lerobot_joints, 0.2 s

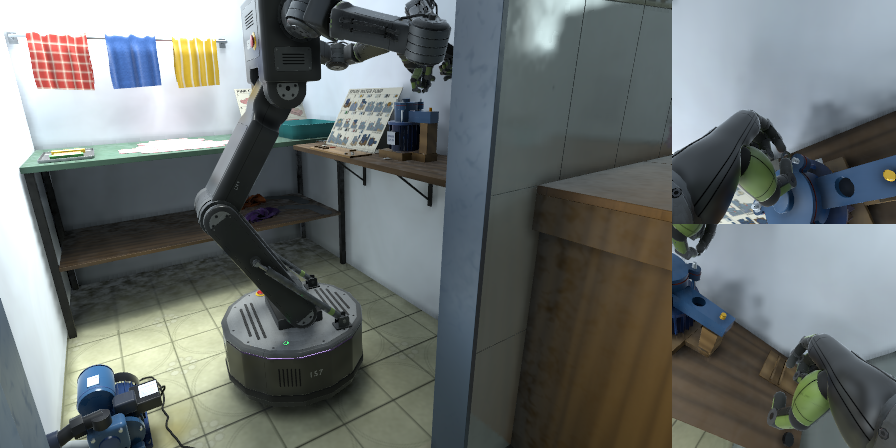R joints 62 50 -53 123 52 -90 52, 473 -185 1036, 0 0 -100, 99 13 0, 23, tips 17 21 106, 17 73 107, 6 44 74, -10 40 66, -21 39 60. L joints 77 21 -75 89 40 -94 78, 583 84 998, 0 1 -100, -95 -32 0, 2, tips 18 -33 106, 18 -58 108, 6 -43 69, -10 -41 61, -22 -40 55. Torso joints 455. Base. Camera -329 -1296 1027, 35 88 -32, 93 -38 -3
{"right_j1.pos": 62.4, "right_j2.pos": 50.1, "right_j3.pos": -52.6, "right_j4.pos": 122.8, "right_j5.pos": 52.0, "right_j6.pos": -90.1, "right_j7.pos": 51.6, "right_grip.pos": 24, "right_thumb_x.pos": 16.8, "right_thumb_y.pos": 20.5, "right_thumb_z.pos": 106.1, "right_index_x.pos": 16.9, "right_index_y.pos": 73.2, "right_index_z.pos": 107.3, "right_middle_x.pos": 6.2, "right_middle_y.pos": 43.9, "right_middle_z.pos": 74.3, "right_ring_x.pos": -9.7, "right_ring_y.pos": 40.0, "right_ring_z.pos": 65.8, "right_little_x.pos": -20.9, "right_little_y.pos": 39.2, "right_little_z.pos": 59.7, "left_j1.pos": 76.6, "left_j2.pos": 21.4, "left_j3.pos": -74.5, "left_j4.pos": 88.9, "left_j5.pos": 40.2, "left_j6.pos": -94.3, "left_j7.pos": 78.3, "left_grip.pos": 2, "left_thumb_x.pos": 17.9, "left_thumb_y.pos": -33.3, "left_thumb_z.pos": 106.4, "left_index_x.pos": 18.4, "left_index_y.pos": -58.0, "left_index_z.pos": 108.1, "left_middle_x.pos": 6.1, "left_middle_y.pos": -43.2, "left_middle_z.pos": 68.7, "left_ring_x.pos": -10.0, "left_ring_y.pos": -40.8, "left_ring_z.pos": 61.1, "left_little_x.pos": -21.7, "left_little_y.pos": -40.3, "left_little_z.pos": 55.4, "t1.pos": 455.2, "forward.pos": 0.0, "left.pos": 0.0, "turn_left.pos": 0.0}

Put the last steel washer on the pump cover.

{"right_j1.pos": 62.4, "right_j2.pos": 50.1, "right_j3.pos": -52.6, "right_j4.pos": 122.8, "right_j5.pos": 52.0, "right_j6.pos": -90.1, "right_j7.pos": 51.6, "right_grip.pos": 25, "right_thumb_x.pos": 16.8, "right_thumb_y.pos": 20.5, "right_thumb_z.pos": 106.2, "right_index_x.pos": 16.6, "right_index_y.pos": 74.0, "right_index_z.pos": 107.6, "right_middle_x.pos": 6.2, "right_middle_y.pos": 43.9, "right_middle_z.pos": 74.4, "right_ring_x.pos": -9.7, "right_ring_y.pos": 39.9, "right_ring_z.pos": 65.6, "right_little_x.pos": -20.6, "right_little_y.pos": 39.2, "right_little_z.pos": 59.9, "left_j1.pos": 76.1, "left_j2.pos": 21.6, "left_j3.pos": -74.7, "left_j4.pos": 89.1, "left_j5.pos": 39.8, "left_j6.pos": -94.0, "left_j7.pos": 78.5, "left_grip.pos": 0, "left_thumb_x.pos": 17.4, "left_thumb_y.pos": -35.5, "left_thumb_z.pos": 105.2, "left_index_x.pos": 18.6, "left_index_y.pos": -54.8, "left_index_z.pos": 106.2, "left_middle_x.pos": 6.0, "left_middle_y.pos": -43.2, "left_middle_z.pos": 68.6, "left_ring_x.pos": -10.1, "left_ring_y.pos": -41.0, "left_ring_z.pos": 61.2, "left_little_x.pos": -21.4, "left_little_y.pos": -40.3, "left_little_z.pos": 55.4, "t1.pos": 455.2, "forward.pos": 0.0, "left.pos": 0.1, "turn_left.pos": 0.0}
